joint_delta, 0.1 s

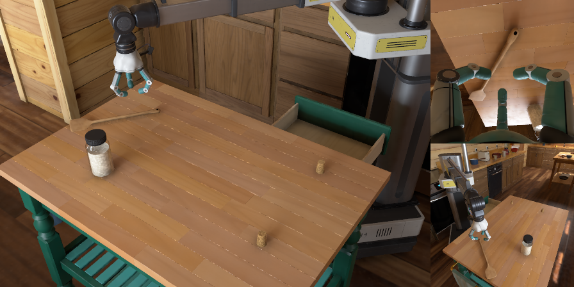R joints -14 215 215 0 -90 -84, 894 210 997, 0 0 -100, -15 99 0, 41, tips 0 -29 133, 25 14 133, -25 14 133. Torso joints 763. Camera 799 1568 1791, -10 -79 -60, -99 14 -2

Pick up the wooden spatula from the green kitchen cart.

R500500500500500499501t500500500i500500500m500500500 T472
